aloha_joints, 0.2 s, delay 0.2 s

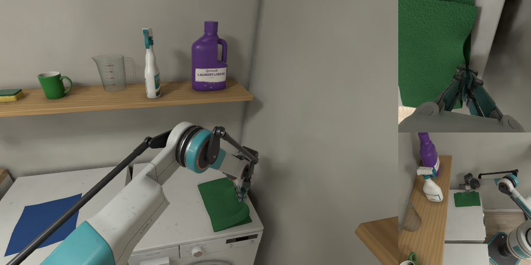R joints 94 74 133 0 90 -45, -17 -785 30, 0 0 -100, -75 -66 0, 3. Torso joints 277. Camera -242 -53 851, 47 -71 -52, -83 -56 1
[1.632, 1.300, 2.317, 0.003, 1.568, -0.782, 0.03, 0.277]

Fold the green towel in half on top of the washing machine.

[1.632, 1.301, 2.317, 0.003, 1.569, -0.781, 0.25, 0.277]
